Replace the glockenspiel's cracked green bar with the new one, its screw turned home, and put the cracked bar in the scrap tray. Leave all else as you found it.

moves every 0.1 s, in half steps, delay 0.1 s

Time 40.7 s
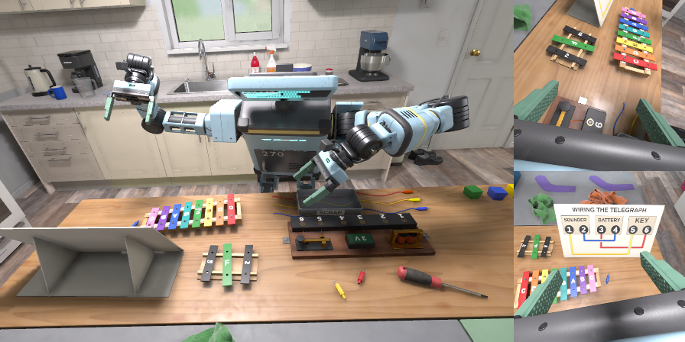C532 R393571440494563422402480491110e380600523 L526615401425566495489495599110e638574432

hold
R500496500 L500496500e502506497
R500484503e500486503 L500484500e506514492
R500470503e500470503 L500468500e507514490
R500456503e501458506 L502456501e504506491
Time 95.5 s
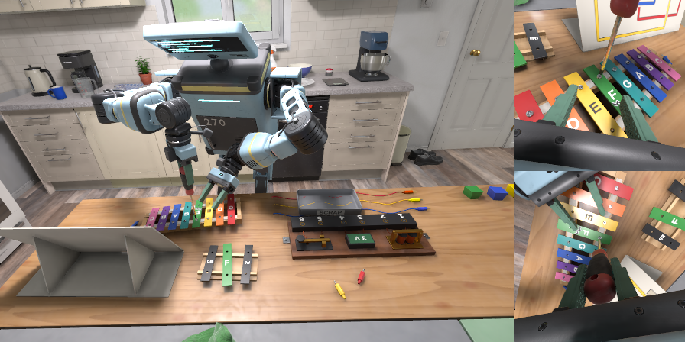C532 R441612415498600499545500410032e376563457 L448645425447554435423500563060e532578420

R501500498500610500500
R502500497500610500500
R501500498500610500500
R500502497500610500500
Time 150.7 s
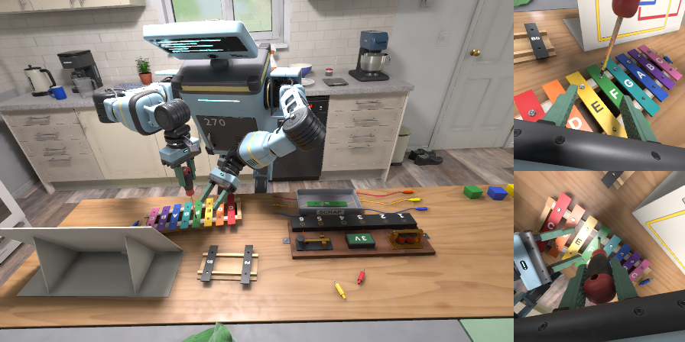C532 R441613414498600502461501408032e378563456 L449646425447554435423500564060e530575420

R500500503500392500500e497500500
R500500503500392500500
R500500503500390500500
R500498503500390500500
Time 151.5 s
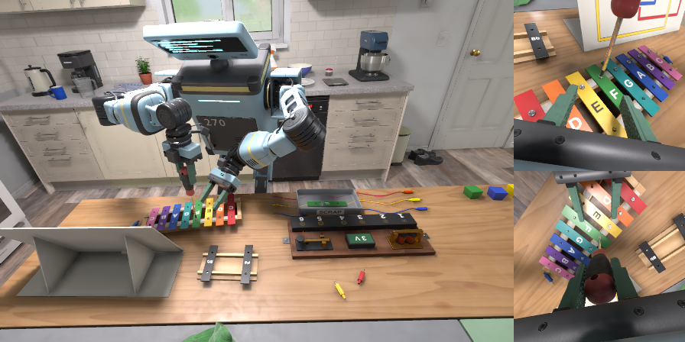C532 R441613415498600499591501458032e376565456 L449646425447554435423500564060e530575420

R499500502500394500500
R497500500500418500500
R498502499500448500500
R498508499499474502500
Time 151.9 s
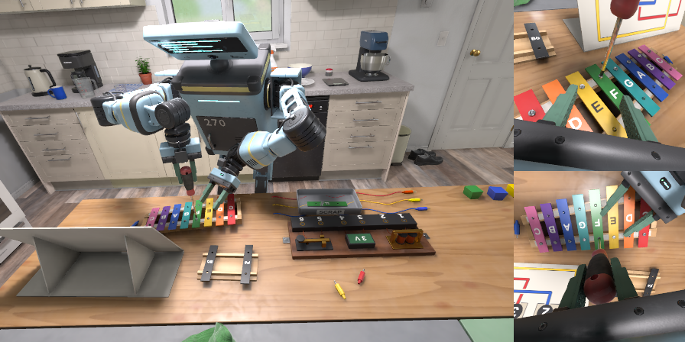C532 R441613415500600498594501534032e375566457 L449646425447554435423500564060e530575420

R500512500500494500500
R500510500500520500500
R500510500500544500500
R503510500500574500500
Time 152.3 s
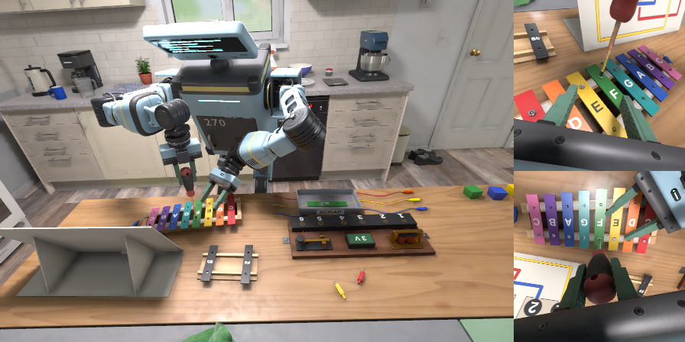C532 R441614415500600497595501531032e375566457 L449646425447554435423500564060e530575420

R503508500500598500500
R501508498500610500500
R501508498501612498500
R501508498501612498500
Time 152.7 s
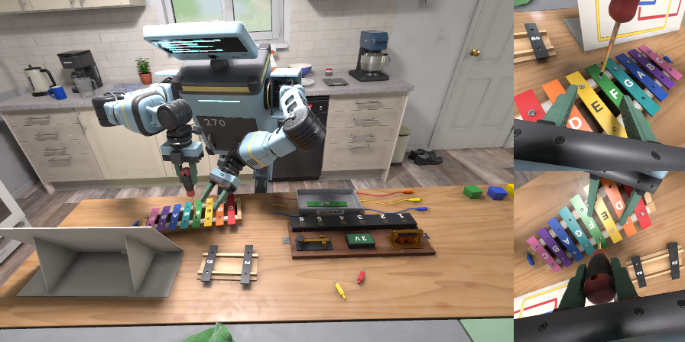C532 R441614415498600498596501471032e376565456 L449646425447554435423500564060e530575420

R501508498500612500500
R501508498500614500500e506494499
R500508497500614500500e502492501
R500508497501612498500
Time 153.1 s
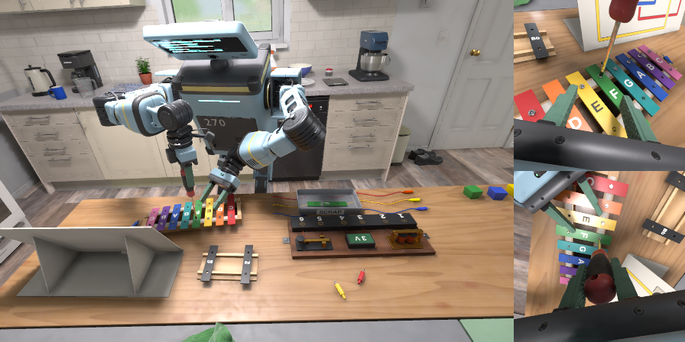C532 R441614415497600499544500410032e377565456 L449646425447554435423500564060e530575420

R500508497501612498500
R500508497500612500500
R498508499500614500500
R498508499500614500500
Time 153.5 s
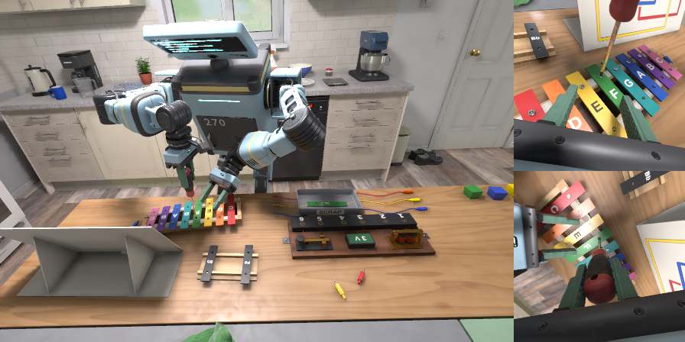C532 R441614414498600501464500407032e378564456 L449646425447554435423500564060e530575420

R497508498501612498500
R496508499501612498500
R497508500500614500500
R499508502500614500500
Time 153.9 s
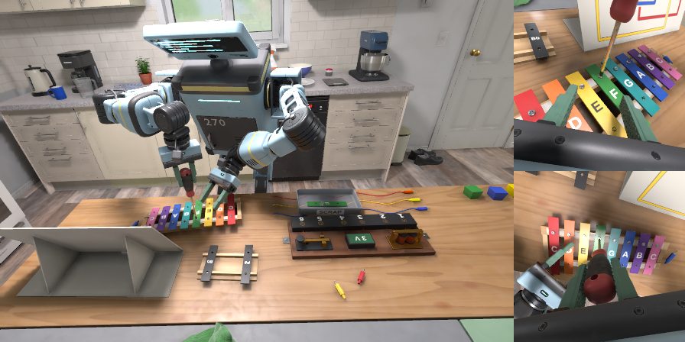C532 R441614414500600502407501464032e377563456 L449646425447554435423500564060e530575420

R497508500500612500500e492492504
R497508500501612498500e492490504
R499508502500612500500
R499508502500612500500
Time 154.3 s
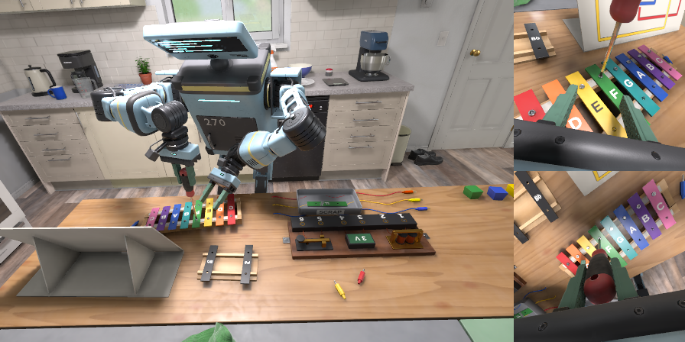C532 R440614414502600501415501553032e375561457 L449646425447554435423500564060e530575420

R499508502500610500500
R499508502500588500500
R499506502500558500500
R500496500500522500500
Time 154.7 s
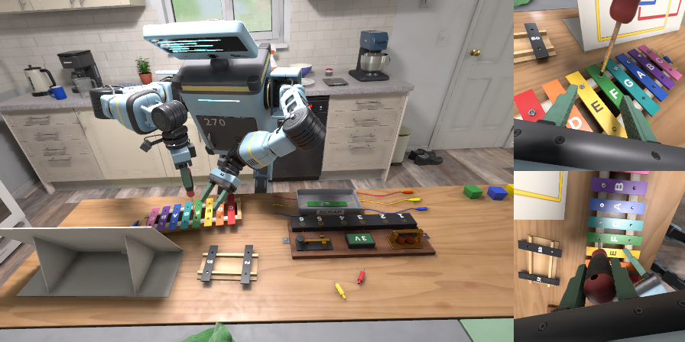C532 R440614415502600500469501595032e374559458 L449646425447554435423500564060e530575420

R500488500500496500500
R500486500500490500500
hold
hold
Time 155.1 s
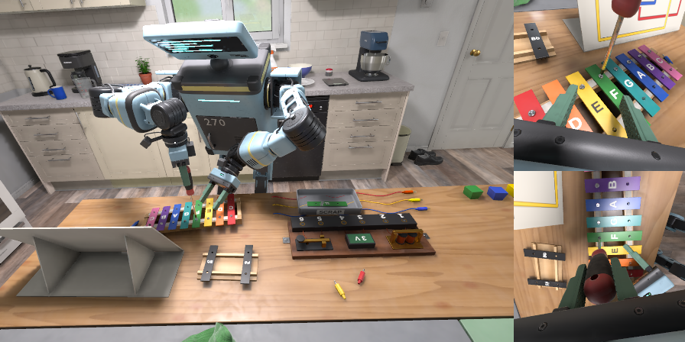C532 R440612415502600500470501595032e374559458 L449646425447554435423500564060e530575420

R500500500500500500500
R500500500500496500500
R500500500500482500500
R501500498500464500500
R501502498500432500500
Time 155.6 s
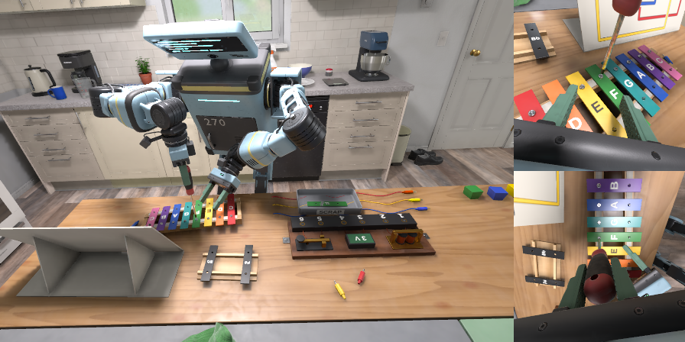C532 R440612415502600500464501593032e374559458 L449646425447554435423500564060e530575420

R501502498500406500500
R501500498499394502500
R501500498499390502500
R501500498500390500500
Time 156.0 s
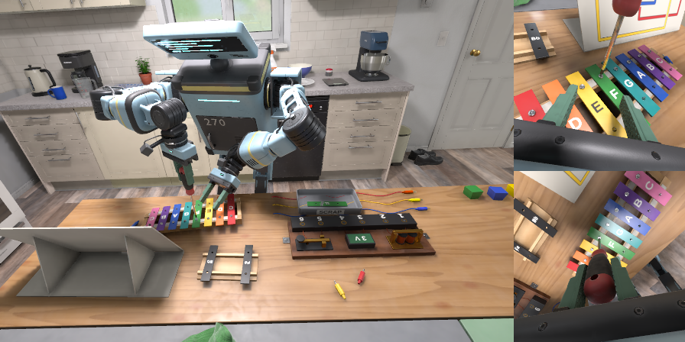C532 R440612414501600501416501554032e375561457 L449646425447554435423500564060e530575420

R503502500500390500500
R503502500500390500500e507500497
R503500500500390500500
R503500500499390502500
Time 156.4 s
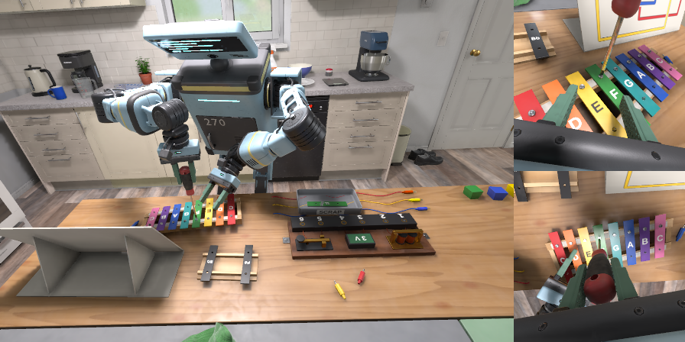C532 R441612414500600502403501475032e376562456 L449646425447554435423500564060e530575420

R502502501499390502500
R502500501500390500500
R502500501500390500500
R500502503500390500500
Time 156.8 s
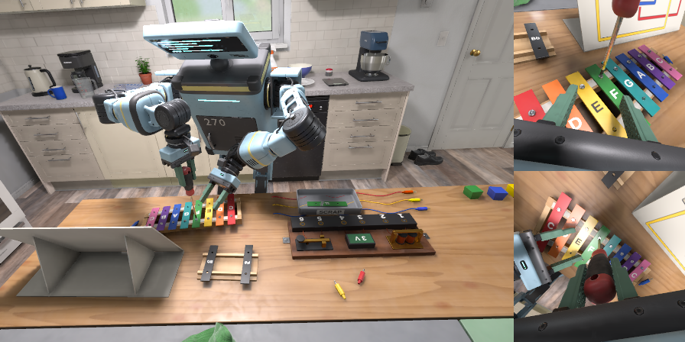C532 R441612414498600501461500408032e377564456 L449646425447554435423500564060e530575420

R500502503500390500500
R499500502500392500500
R499500502500392500500
R499500502500390500500
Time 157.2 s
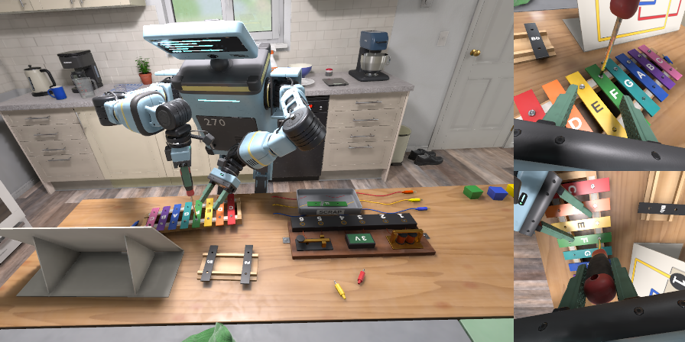C532 R441613415498600500541500409032e376565456 L449646425447554435423500564060e530575420

R499500502499390502500e497500500
R499500502499390502500
R499500502500390500500
R499500502502390501500
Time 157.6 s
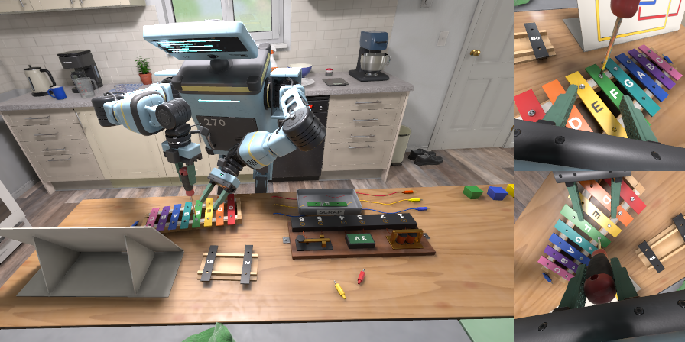C532 R441613415499600498595500468032e375566456 L449646425447554435423500564060e530575420

R497500500499394502500
R498500499499418502500
R498500499500448500500
R500508500500474500500
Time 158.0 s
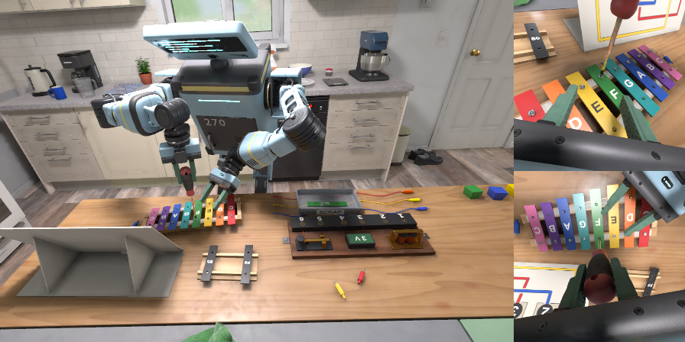C532 R440613415500600498595501530032e375567457 L449646425447554435423500564060e530575420

R500514500500496500500
R500510500500520500500
R500510500500542500500
R501508498500572500500e503494500
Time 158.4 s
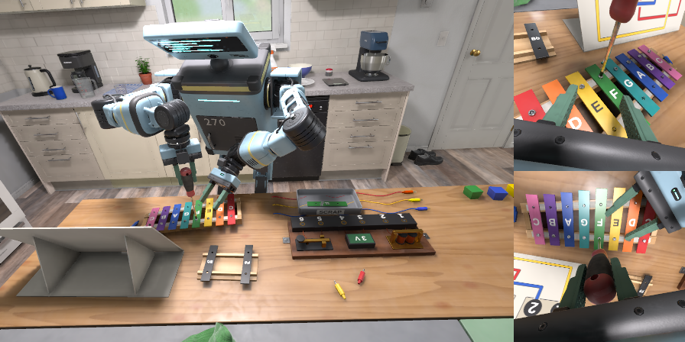C532 R441614415500600498595501532032e375567457 L449646425447554435423500564060e530575420

R501508498500598500500
R501508498500610500500
R501508498500614500500
R501508498500614500500
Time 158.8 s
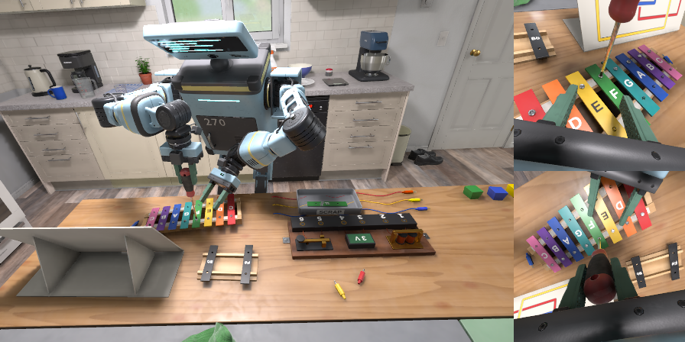C532 R441614415499600498593501462032e376566456 L449646425447554435423500564060e530575420

R501508498500612500500
R500508497500612500500
R500508497500614500500
R500508497500614500500
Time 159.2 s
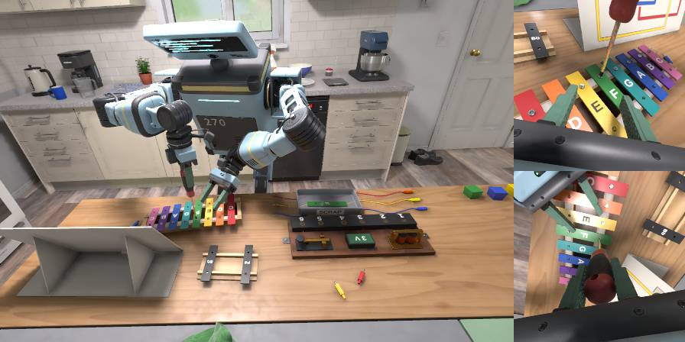C532 R441614414498600500535501406032e377566456 L449646425447554435423500564060e530575420

R500508497500612500500e499494502
R498508499500612500500
R498508499500614500500
R498508499500614500500
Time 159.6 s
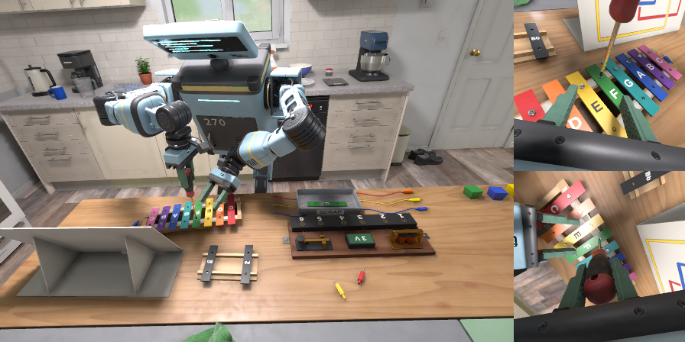C532 R441614414498600501455500411032e377564456 L449646425447554435423500564060e530575420

R497508498501614498500
R497508498500612497500
R498508499500612500500
R500508500500614500500
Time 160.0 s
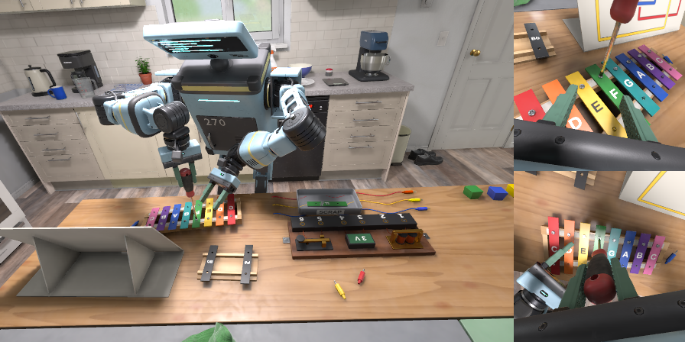C532 R440614414500600502404501473032e376564456 L449646425447554435423500564060e530575420

R497508500500614500500
R497508500500612500500
R497508500500612500500
R499508502500614500500e492490504
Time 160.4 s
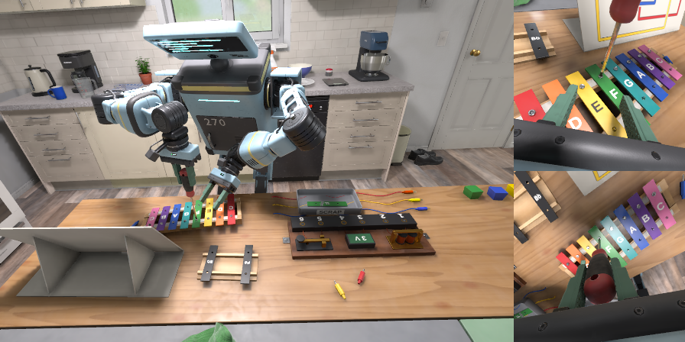C532 R440614414501600502415500553032e375563457 L449646425447554435423500564060e530575420

R499508502500610500500
R499508502500586500500
R500506500500558500500
R500496500500522500500
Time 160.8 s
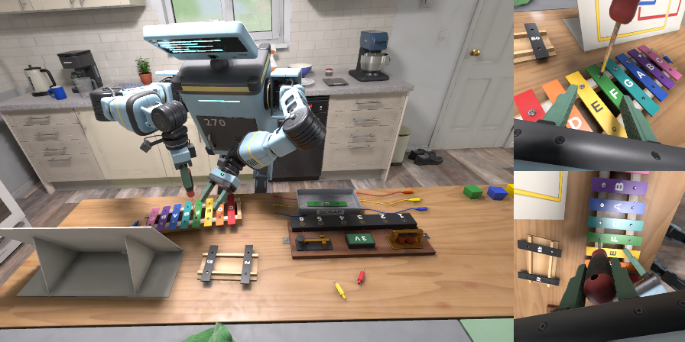C532 R440614414502600500464501593032e374561457 L449646425447554435423500564060e530575420

R500488500500494500500
R500486500
R500492500500496500500
hold
